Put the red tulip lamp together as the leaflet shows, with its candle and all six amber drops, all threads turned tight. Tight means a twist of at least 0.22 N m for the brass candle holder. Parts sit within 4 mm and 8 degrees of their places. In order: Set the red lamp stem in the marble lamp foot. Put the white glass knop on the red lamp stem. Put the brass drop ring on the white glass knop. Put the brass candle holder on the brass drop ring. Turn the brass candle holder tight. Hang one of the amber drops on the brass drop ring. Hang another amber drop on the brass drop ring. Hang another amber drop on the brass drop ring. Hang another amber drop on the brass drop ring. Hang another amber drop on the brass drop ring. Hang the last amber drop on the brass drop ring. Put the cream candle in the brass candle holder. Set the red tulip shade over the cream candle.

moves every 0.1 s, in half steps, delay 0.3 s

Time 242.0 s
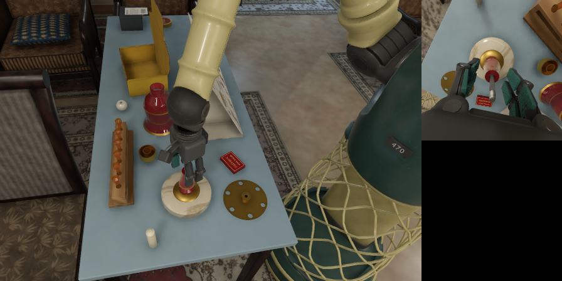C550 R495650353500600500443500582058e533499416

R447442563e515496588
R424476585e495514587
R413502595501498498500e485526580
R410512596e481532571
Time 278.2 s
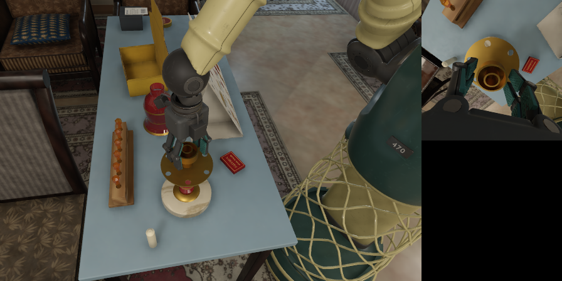C550 R495633352502600498570499571066e561484388

R501502498497394501500e455516587
R501502498497394501500
R500504500497394501500
R500504500497394501500e455532587
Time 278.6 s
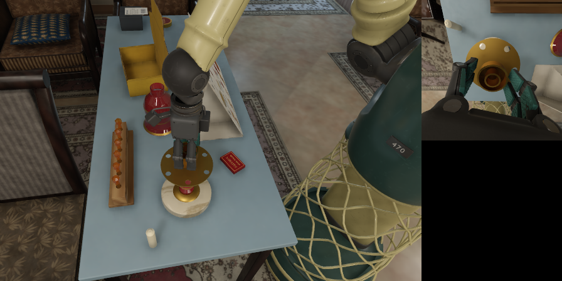C550 R495633352502600498498502600066e552485405

R501502498496396503500
R500502500497396501500
R500502500497394501500e455548578
R501502498497394501500
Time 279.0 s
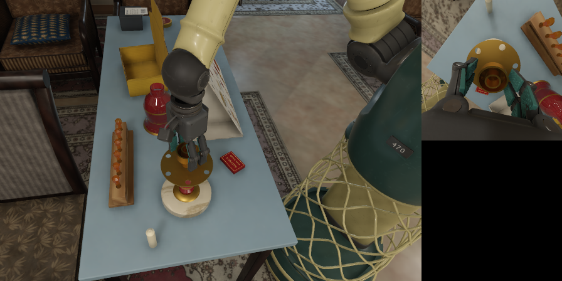C550 R495633352502600499427503568066e541491423

R500502500497394501500e459552569
R503502499497394501500
R501502498496394503500e465554557
R501504498496394503500
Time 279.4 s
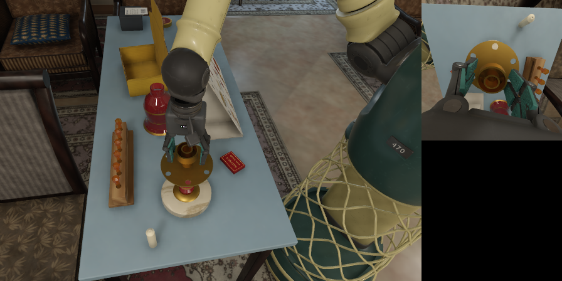C550 R495632352502600498400502495066e532501439

R500504500497394501500e471552546
R502502501499394502500
R501502498499394502500e475548537
R504502497497396501500
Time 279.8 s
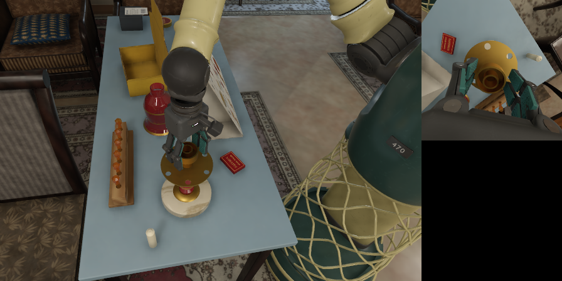C550 R495633352502600498434500425066e524513451

R500502500497410501500e490524520
R500502500497432501500
R501500498499460502500
R501502498500484500500
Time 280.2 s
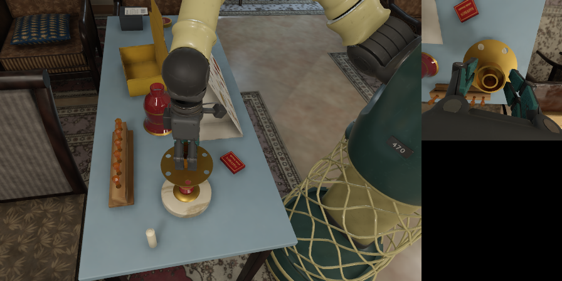C550 R495633352502600499507498400066e518524458

hold
hold
R503502499500502500460
R502500501500500500460
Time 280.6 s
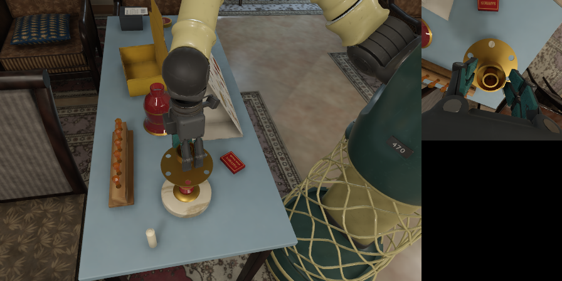C550 R495632352502600498540498408066e517526460

R498498504500500500460
R499498502500516500490
R500498500502540501490
R500498500500558500490
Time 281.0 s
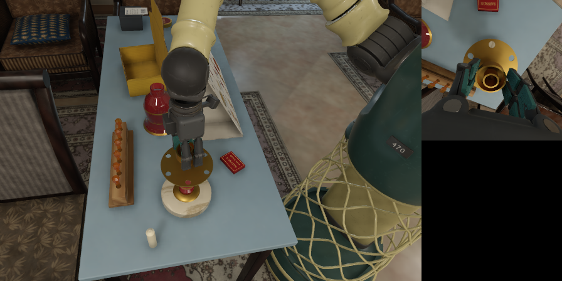C550 R495632353502600499540498408053e517526460

R500498500503566499500
R500498500503568499500
R500498500503570499500
R501498498503570499500
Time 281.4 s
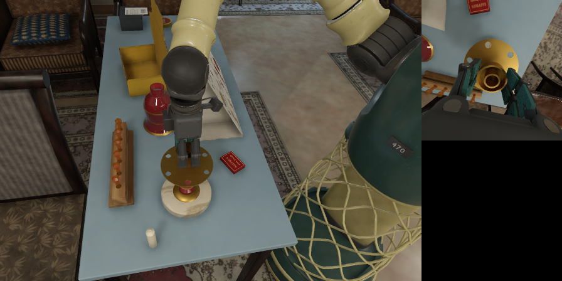C550 R495633353502600498515497401053e519523459

R501498498503570499500
R500498500501568498500
R500498500502568496500
R500498500502570496500
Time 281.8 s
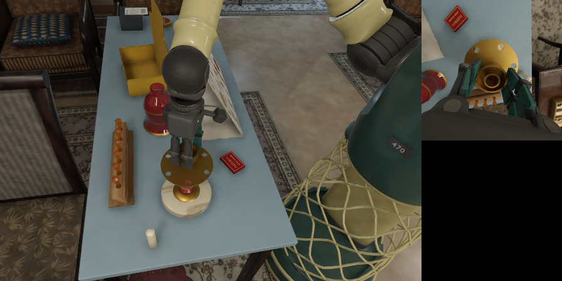C550 R495633353502600497464498407053e523515454

R501498498503570499500
R501498498503568499500
R501498498504568497500
R501498498502570496500
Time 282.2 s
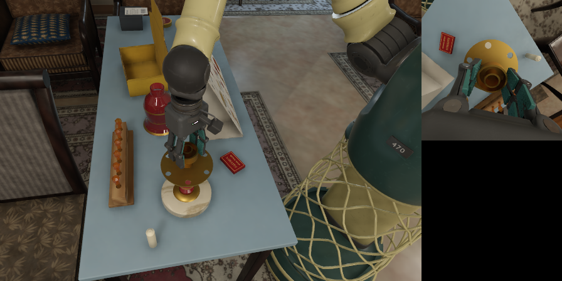C550 R495633353501600495423498437053e528507447

R500498500501570498500
R500498500501568498500
R500498500501568498500
R503498499502570496500
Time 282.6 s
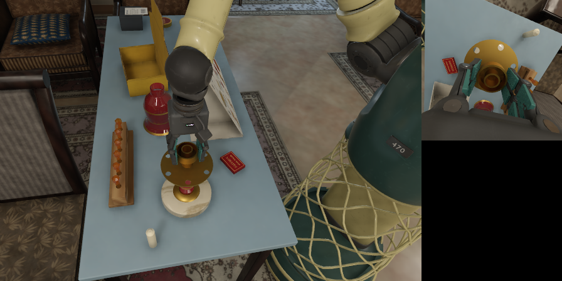C550 R495633353500600496401499483053e535498437

R503498499504570497500
R502498501501568498500
R502498501501568498500
R502498501503570499500
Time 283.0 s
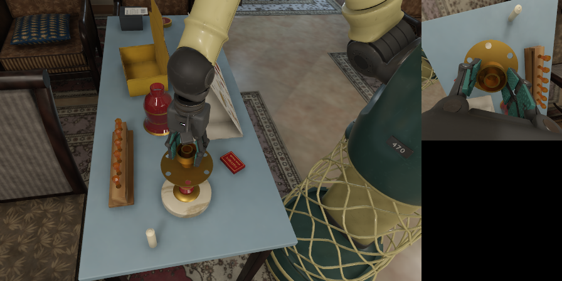C550 R495633353498600496406499535053e542491425

R502498501503570499500
R502498501503568499500
R502500501503568499500
R502500501503570499500
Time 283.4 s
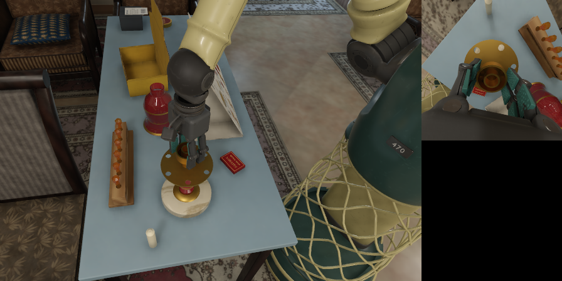C550 R495633353498600498436500577053e549486411

R502500501504570497500
R502500501504568497500
R502500501503568499500
R502500501503568499500
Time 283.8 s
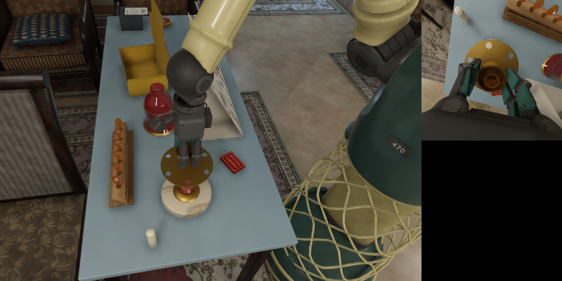C550 R495633353498600500483500599053e556484399

R503500499503568499500
R503500499503568499500
R503500499504570497500
R503500499504570497500
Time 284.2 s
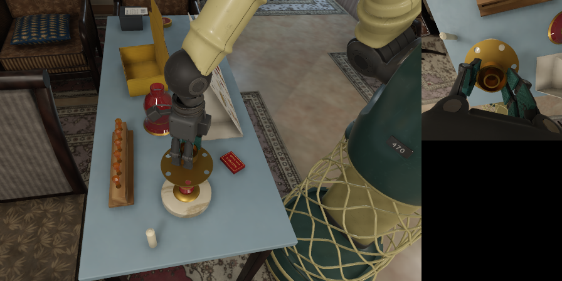C550 R495633353500600500534500594053e562483388

R503500499504568497500
R503500499502568496500
R503500499501568498500
R503500499501568498500
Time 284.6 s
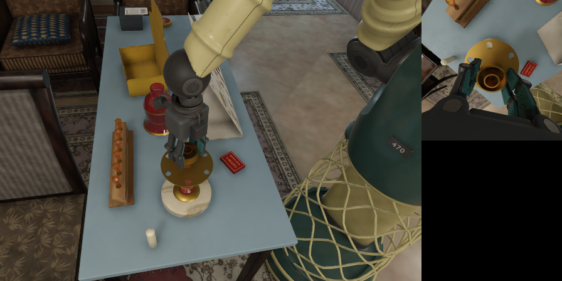C550 R495633353501600500576500565053e568484376

R503500499503568499500
R503500499503568499500
R503500499501562498500e524512461
R503500499501548498500e513504482
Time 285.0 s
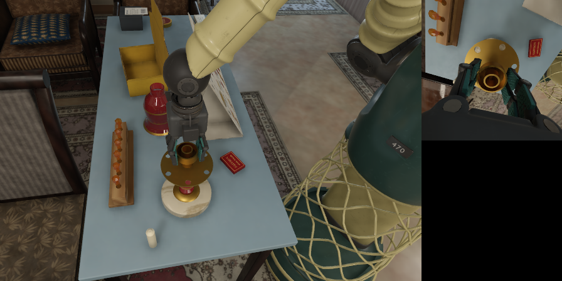C550 R495633353501600499598499519053e573487365

R502500501501524498500
hold
R503500499501500498500
hold
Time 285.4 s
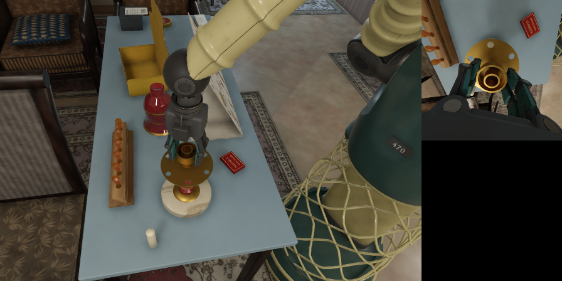C550 R495633353501600499597499474053e577490356

hold
R500502500500500500500
hold
hold
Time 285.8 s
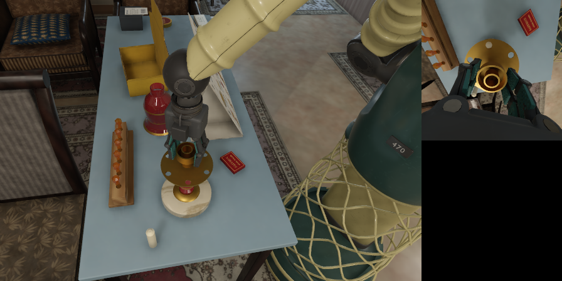C550 R495633353501600499596499471053e577490356

hold
R500502500500500500513
R503500499e501492512
R503498499501498498500e498490517
hold
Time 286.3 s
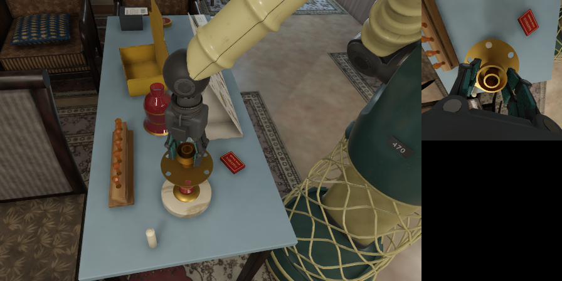C550 R495633353501600499596499470053e577490356

R499502502500494500500
R500504500498476499500e486484538
R500504500498452499500
R499502502498424499500
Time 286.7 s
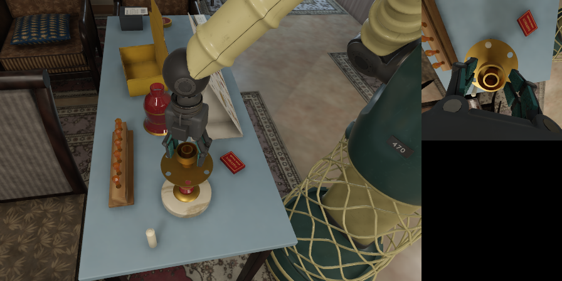C550 R495632353502600500596498472066e577489358

R500502500498404499500
R501500498497394501500e460478590
R500502500497392501500
R499502502497394501500
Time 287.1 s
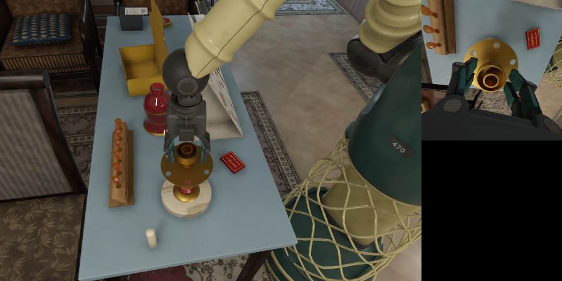C550 R495633353502600499599498515066e572486367

R498502499498394499500
R501502498498394499500e459500587
R501502498497394501500
R500502500497396501500
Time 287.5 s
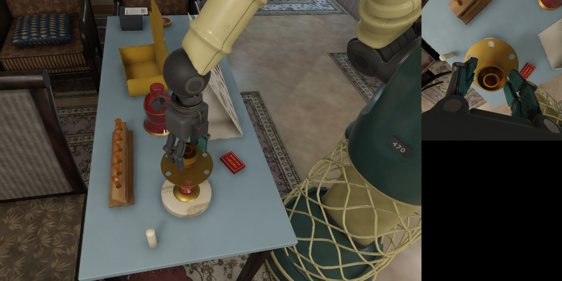C550 R495633353502600499558500581066e562483385

R500500500500396500500e456512585
R501502498500394500500
R500502500498394499500
R500502500498394499500
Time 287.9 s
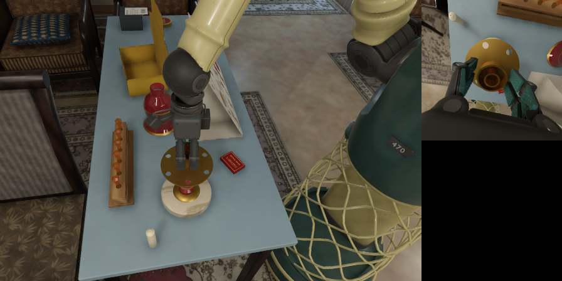C550 R495632353502600499483501599066e553485403

R500502500497394501500
R501504498497394501500
R501504498498396499500e453546582
R500502500498396499500
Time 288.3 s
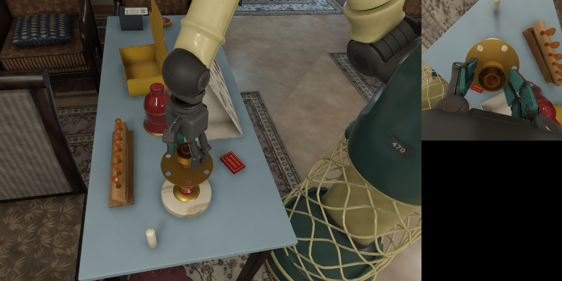C550 R495632353502600500417501556066e543490420

R500502500497394501500
R503502499497394501500e462552564
R503502499500394500500
R500502500498394499500
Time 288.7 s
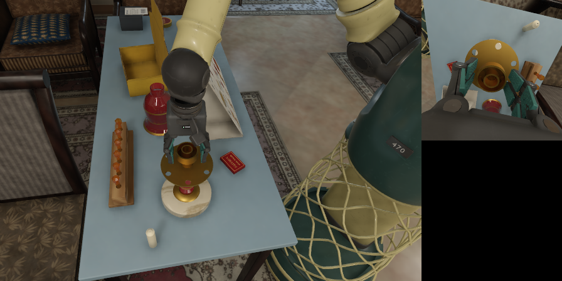C550 R495632353502600499402501480066e533500437

R501504498498394499500e468554551
R501502498497394501500
R501502498497394501500
R501502498497394501500e476546535
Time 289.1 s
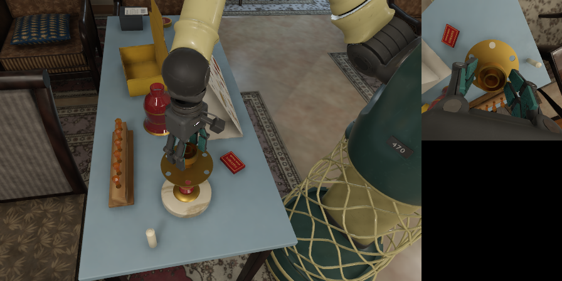C550 R495632353502600499446501416066e525511449

R500502500500398500500
R500504500500418500500e493518514
R501502498498442499500
R503500499500470500500
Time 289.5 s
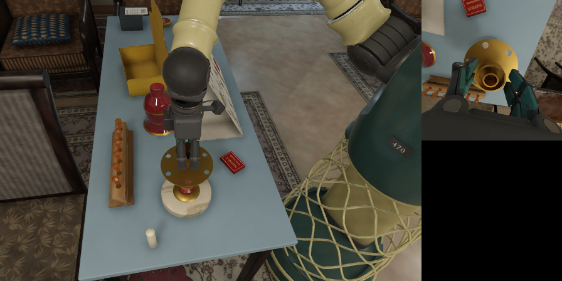C550 R495632353501600499522499402066e519522457

hold
hold
hold
R501502498500500500460
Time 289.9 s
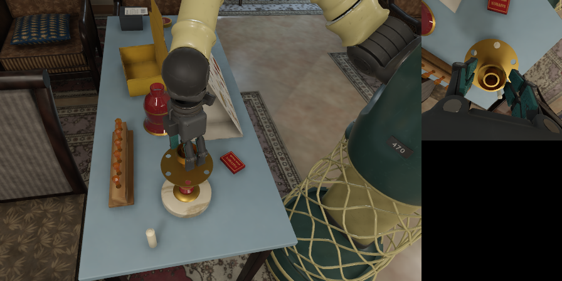C550 R495632353502600500555499417066e517526459

R501502498500500500460
R500502500500500500460
R501502498498500499460
R501502498500506500490
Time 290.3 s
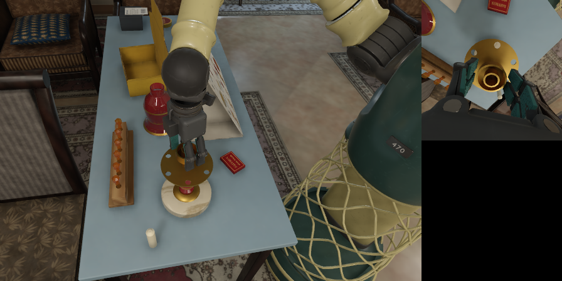C550 R495632353502600500555499417057e517526459

R501500498500526500490
R501500498500546500490
R501500498500562500500
R501500498500568500500
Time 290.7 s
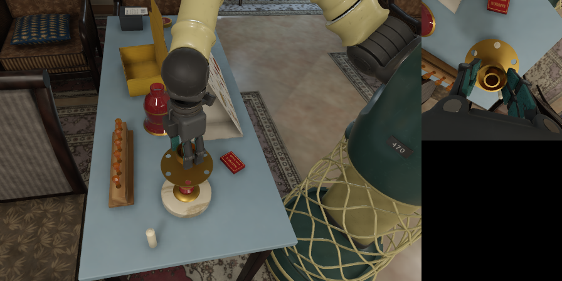C550 R495633353502600500552499414054e517525459

R501500498502570501500
R501500498502570501500
R501500498503570499500
R501500498503570499500
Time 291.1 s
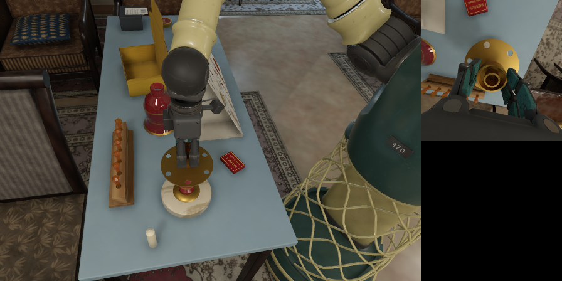C550 R495633353502600499509499400054e520520456

R501500498503568499500
R501500498503568499500
R501500498503570499500
R501500498503570499500
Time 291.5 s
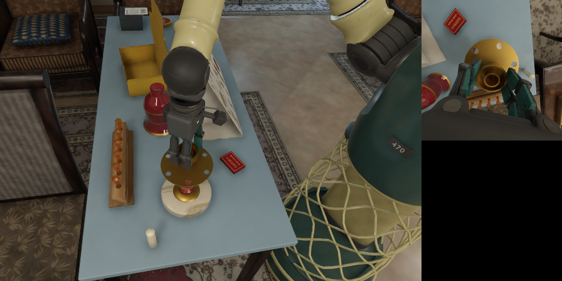C550 R495633353502600498458499409054e524512450

R501500498503570499500
R501500498501570498500
R501500498501568498500
R501500498503568499500
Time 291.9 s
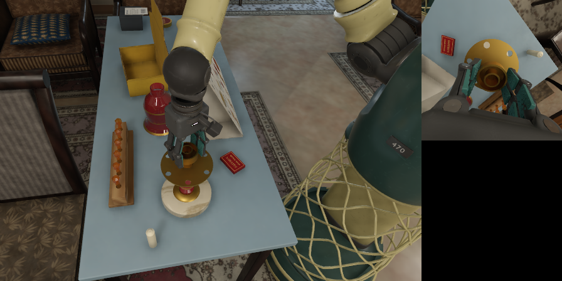C550 R495633353501600498418499442054e530504443

R501500498503570499500
R501500498503570499500
R501500498500568500500
R499500497500568500500
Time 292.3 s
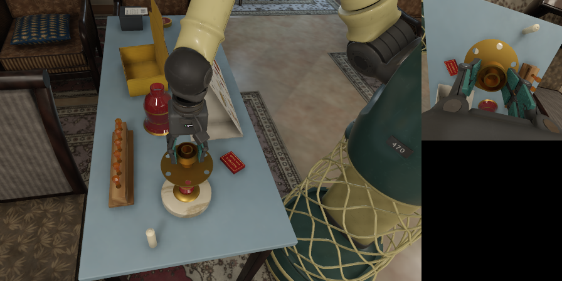C550 R495633353500600498400500491054e537496433

R500500500502570501500
R500500500502570501500
R500500500502568501500
R500500500503568499500
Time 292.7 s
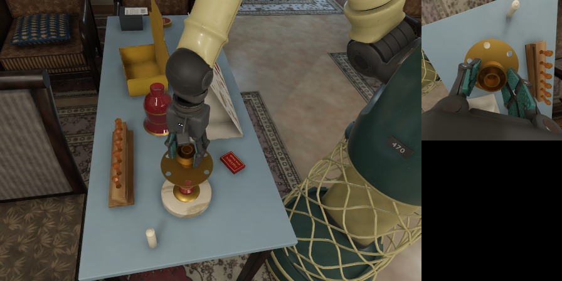C550 R495633353499600498409500541054e544490421

R500500500503568499500
R500500500502568501500
R500500500502570501500
R500500500502570501500
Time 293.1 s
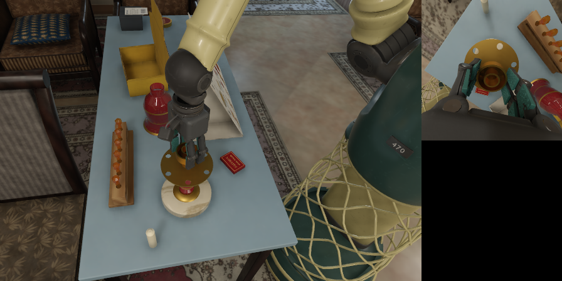C550 R495633353500600499442500581054e551486408

R500500500503568499500
R500500500503568499500
R500500500503568499500
R502500501503568499500
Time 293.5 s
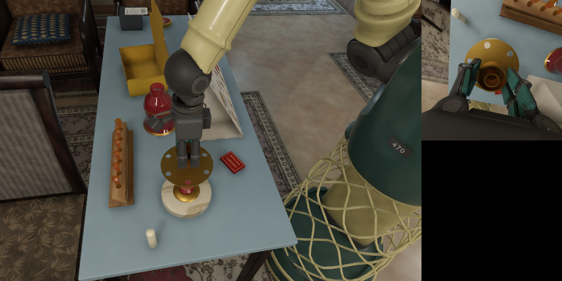C550 R495633353500600499490501600054e557484397

R502500501503568499500
R502500501503570499500
R502500501503570499500
R502500501503568499500
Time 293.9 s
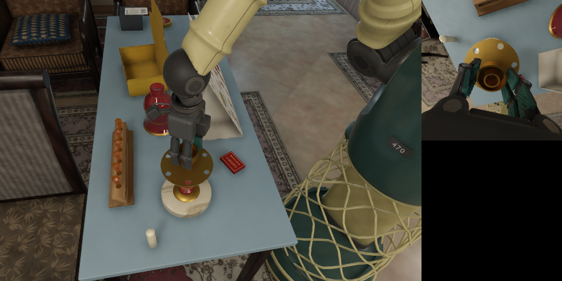C550 R495633353501600499540501592054e562484386

R502500501503568499500
R502500501503568499500
R502500501503568499500
R502500501502570501500
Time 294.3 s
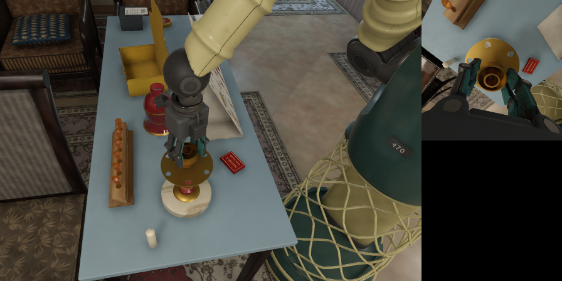C550 R495633353501600498581500559054e568485375

R502500501502566501500
R502500501500558500500
R502500501500538500500e519506476
R502500501502516501500
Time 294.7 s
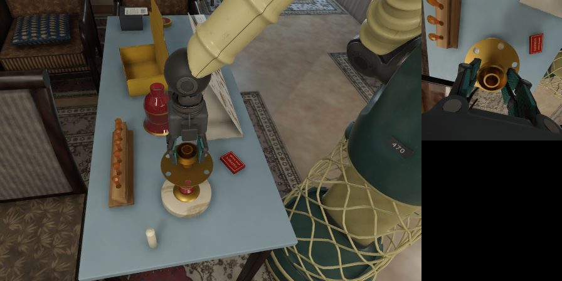C550 R495633353500600498599500511054e575487363

hold
hold
R502500501500498500512
Re500492513
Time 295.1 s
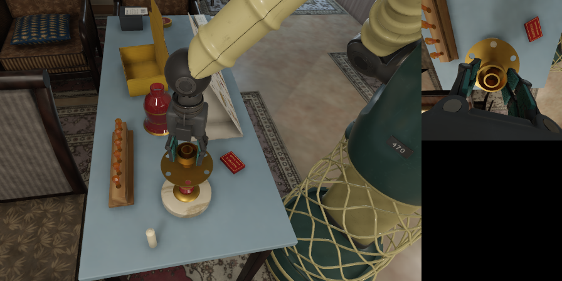C550 R495633353500600498599500487054e578490357

Re498490517
R500502500
R500504500500492500500e497492516
R501502498500474500500e486484538
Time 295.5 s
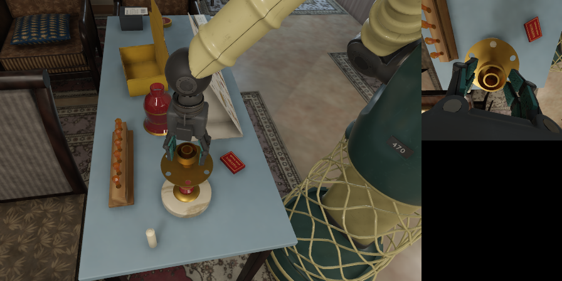C550 R495633353500600498599500488066e577489358

R500502500500450500500
R499502502499422502500
R500502500499400502500
R498500499501394503500e462482586
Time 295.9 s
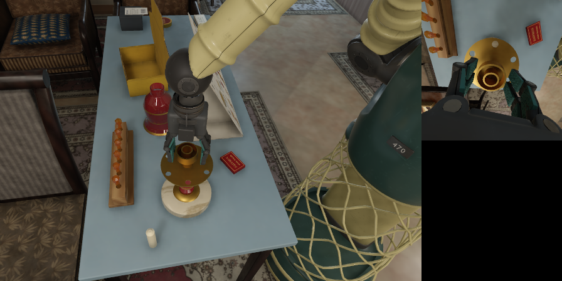C550 R495633352500600498600500501066e575487362

R500502500502394501500
R500502500500394500500
R498502499499394502500
R500502500499394502500
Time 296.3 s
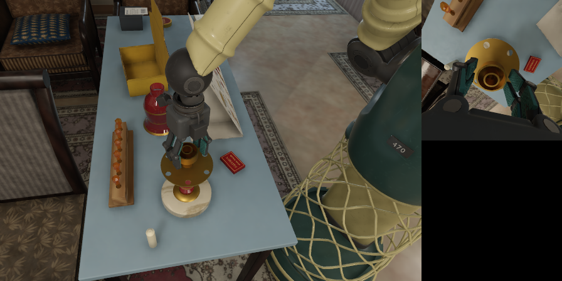C550 R495633353500600498574502568066e567484378

R503502499500394500500
R501502498500394500500
R498502499499394502500
R500502500499394502500e458518586
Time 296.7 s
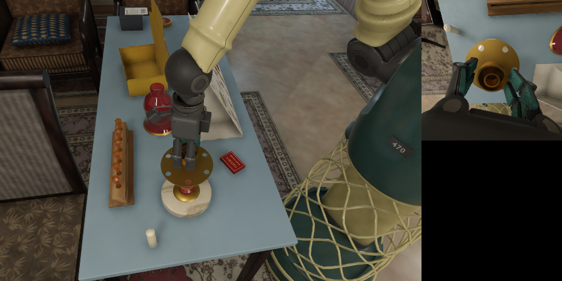C550 R495633353500600498503502600066e558483395

R502502501501396503500
R500502500501396503500e454528584
R501502498499394502500
R500502500499394502500
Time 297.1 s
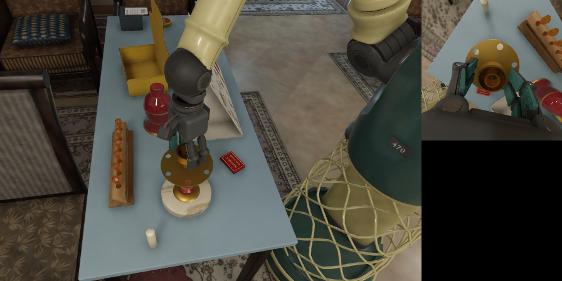C550 R495633353500600498430502572066e548487412

R500504500499394502500
R501502498502394501500
R501502498502394501500
R500502500499394502500e460554567
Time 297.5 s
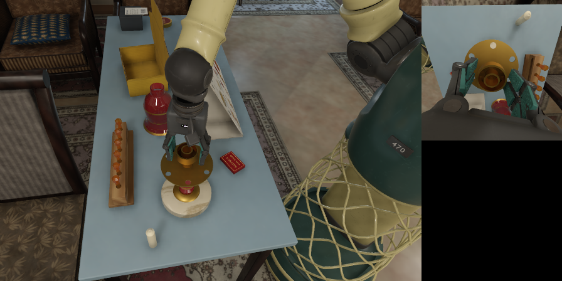C550 R495633353500600498400500500066e538494429

R500504500499394502500
R500502500499396502500
R501502498499394502500e468554551
R501502498499394502500
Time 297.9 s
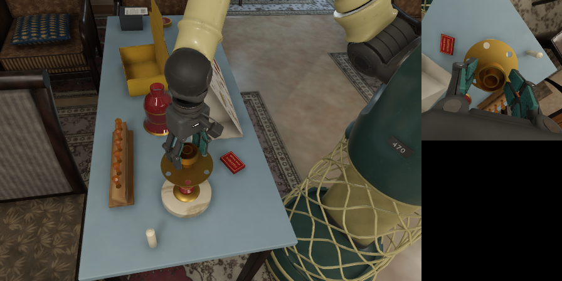C550 R495633353500600498430499429066e529505443

R500502500501394503500e474550539
R501502498501394503500
R503502499500400500500
R503502499500420500500
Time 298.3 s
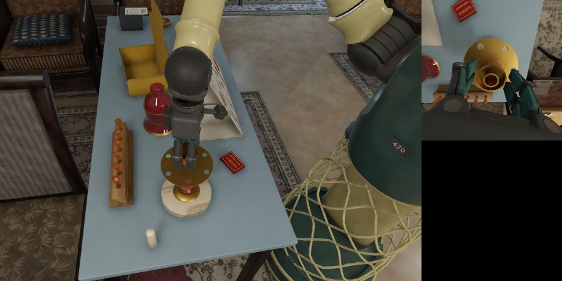C550 R495633353500600498502498400066e522516454

R500502500499446502500e491522513
R501502498499472502500
R501502498500492500500
hold
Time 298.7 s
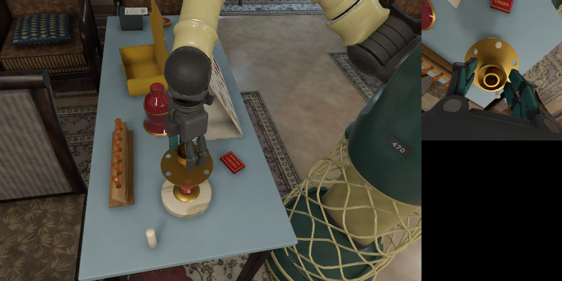C550 R495633353500600498563499422066e518525459

hold
R502502501500500500460
R501502503500500500460
R501500503500508500460
